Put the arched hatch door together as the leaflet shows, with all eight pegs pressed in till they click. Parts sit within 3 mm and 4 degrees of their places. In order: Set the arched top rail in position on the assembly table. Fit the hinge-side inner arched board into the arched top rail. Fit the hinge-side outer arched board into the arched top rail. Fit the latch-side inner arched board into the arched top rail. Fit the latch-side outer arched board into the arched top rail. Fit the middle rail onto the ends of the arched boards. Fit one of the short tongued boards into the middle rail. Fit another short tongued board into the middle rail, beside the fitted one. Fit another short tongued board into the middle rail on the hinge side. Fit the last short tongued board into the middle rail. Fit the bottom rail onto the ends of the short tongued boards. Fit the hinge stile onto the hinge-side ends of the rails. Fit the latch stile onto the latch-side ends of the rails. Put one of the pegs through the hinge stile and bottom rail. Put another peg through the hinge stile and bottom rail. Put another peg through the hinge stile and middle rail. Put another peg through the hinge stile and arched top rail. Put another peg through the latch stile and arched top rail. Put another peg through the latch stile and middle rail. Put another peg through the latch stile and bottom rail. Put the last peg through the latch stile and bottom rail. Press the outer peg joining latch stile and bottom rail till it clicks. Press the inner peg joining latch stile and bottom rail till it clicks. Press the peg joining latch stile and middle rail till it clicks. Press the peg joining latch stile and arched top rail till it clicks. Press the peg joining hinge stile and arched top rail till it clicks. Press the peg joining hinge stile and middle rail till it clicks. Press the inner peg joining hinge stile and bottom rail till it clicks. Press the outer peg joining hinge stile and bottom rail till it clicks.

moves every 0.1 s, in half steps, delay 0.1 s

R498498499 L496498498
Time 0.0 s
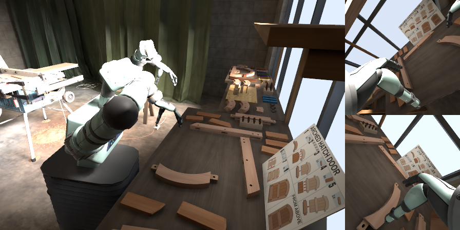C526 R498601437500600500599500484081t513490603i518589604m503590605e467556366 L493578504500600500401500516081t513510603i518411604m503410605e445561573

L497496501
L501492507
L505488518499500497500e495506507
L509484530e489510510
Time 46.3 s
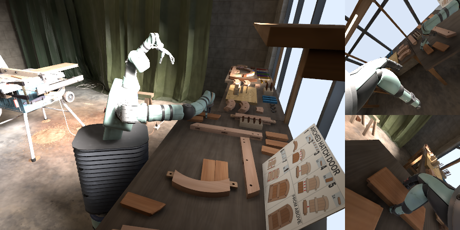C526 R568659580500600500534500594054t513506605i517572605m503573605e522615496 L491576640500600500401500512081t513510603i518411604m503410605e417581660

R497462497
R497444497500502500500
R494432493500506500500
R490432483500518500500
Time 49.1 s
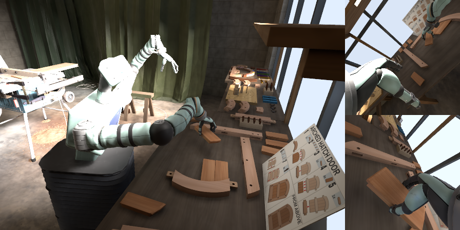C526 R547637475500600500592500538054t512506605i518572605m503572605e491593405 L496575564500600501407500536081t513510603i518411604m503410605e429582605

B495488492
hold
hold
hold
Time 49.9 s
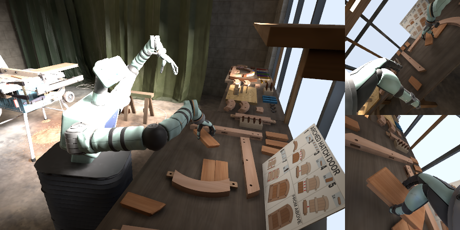C526 R545637468500600500593500536054t512506605i518572605m503572605e486593395 L496576559500600500407500538081t513510603i518411604m503410605e430582597

hold
R491500490500510500500
R483502479500524500500
R475508467500540500500
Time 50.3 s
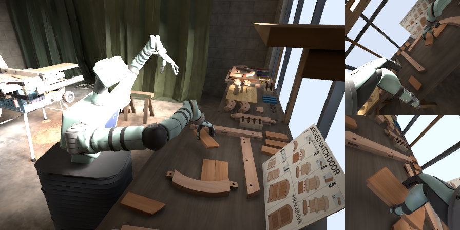C526 R545637467500600500595500531054t512506605i518572605m503572605e486593395 L496576559500600500407500538081t513510603i518411604m503410605e430582597

R468516458500554500500
R466524457500558500500
R469530460500552500500
R478528471500536500500
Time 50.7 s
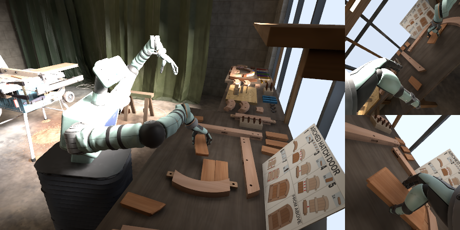C526 R538643459500600500600500492054t512506605i518572605m503572605e484588392 L496576559500600500407500538081t513510603i518411604m503410605e430582597

R487522484498520499500
R492510492497508501500
R496500498499502502500
hold
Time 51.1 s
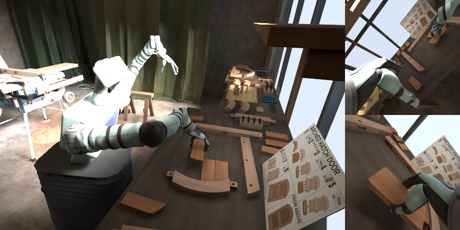C526 R536647456500600500598500479054t512506605i518572605m503572605e484588393 L496576559500600500407500538081t513510603i518411604m503410605e430582597

R496496498
hold
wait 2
R491510500
R487524501501500498500
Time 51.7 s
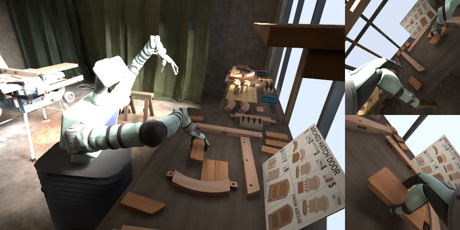C526 R536647456500600500598500479054t512506605i518572605m503572605e484588393 L496576559500600500407500538081t513510603i518411604m503410605e430582597

R492538499
R499546497
R503536497
R503516497t503530495
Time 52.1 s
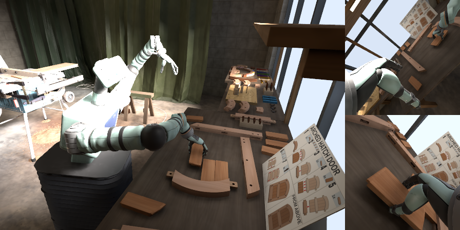C526 R535656456500600500598500479054t512506605i518572605m503572605e485592393 L496576559500600500407500538081t513510603i518411604m503410605e430582597

R501506498
R498502499t502523497i500484498m500491499
Rt500508500i500495500m500497500
Rt499500500i500501500m500501500
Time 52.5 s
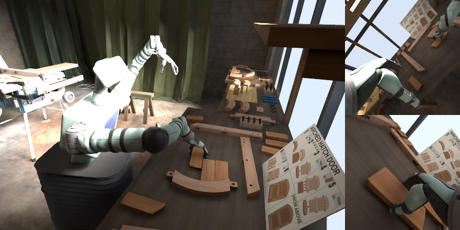C526 R536659456500600500598500479054t513506605i518572605m503572605e486595393 L496576559500600500407500538081t513510603i518411604m503410605e430582597

Rt499499500i500501500m500501500
Rt500499500i500502500m500502500
Rt500498500i500502500m500503500
Rt500494500i500506500m500506500
Rt500493500i500508500m500507500
Rt500495500i500505500m500504500
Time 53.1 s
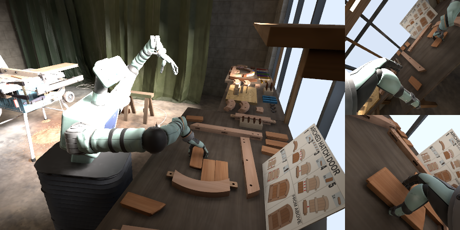C526 R536659456500600500598500479063t512501605i518576606m503577605e486595393 L496576559500600500407500538081t513510603i518411604m503410605e430582597

Rt500499500
hold
hold
R501496518
R506496542
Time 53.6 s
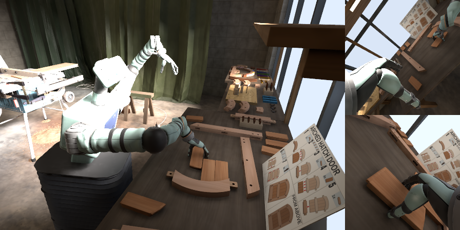C526 R536659457500600500598500479072t512497605i518581606m503581605e486595393 L496576559500600500407500538081t513510603i518411604m503410605e430582597

R515494572
R518494593
R517494582501500498500
R518492554499500493500
